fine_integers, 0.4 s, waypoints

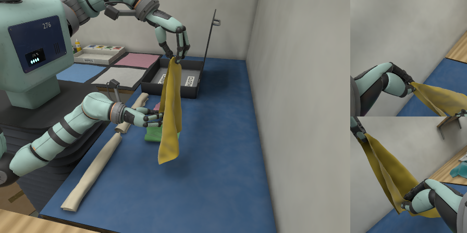R 498 -49 172, 73 65 -21, 67 -74 0, 0, tips 13 33 104, 19 41 105, 3 41 104. L 538 -55 352, 17 -2 -98, -98 7 -17, 0, tips 12 -35 103, 18 -46 105, 3 -44 104. Base. Camera 662 -528 527, -21 79 -58, 97 25 0
49843,-4893,17237,-20030,-7730,-16191,0,1298,3305,10422,1857,4138,10519,304,4092,10439,53795,-5477,35182,-20518,22137,-1955,0,1203,-3490,10350,1785,-4560,10503,316,-4441,10381,0,0,0

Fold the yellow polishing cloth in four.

48849,-7791,17640,-20531,-9437,-15245,0,1374,4585,9869,1694,3213,10116,352,3807,10309,53332,-5616,34783,-20617,22049,-1937,0,1438,-4551,9957,1697,-3666,10132,335,-4290,10377,-5,-1,0
